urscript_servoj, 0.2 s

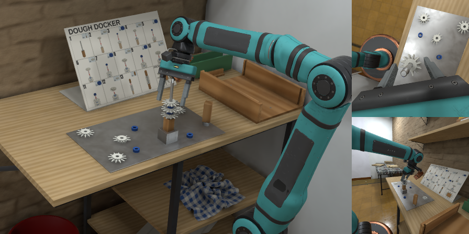R joints -5 -18 117 22 92 64, 418 116 973, -21 35 -91, 86 50 0, 70. Camera -871 1191 1820, 67 -57 -48, -61 -79 8
servoj([-0.0931, -0.3217, 2.0484, 0.3773, 1.6007, 1.1118])
rq_move(93)

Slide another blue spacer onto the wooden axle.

servoj([-0.0905, -0.3215, 2.0417, 0.3766, 1.6077, 1.1118])
